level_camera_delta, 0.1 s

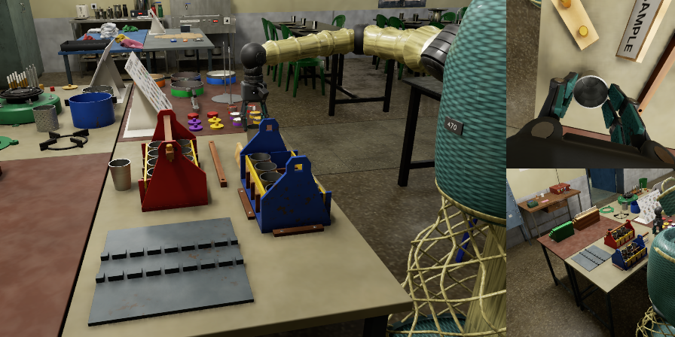R -2 449 1388, 0 100 1, -98 0 -18, 54. Base. Camera 1337, -1 41 91, 100 1 0

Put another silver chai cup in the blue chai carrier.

R500498499500500500495 B500500500
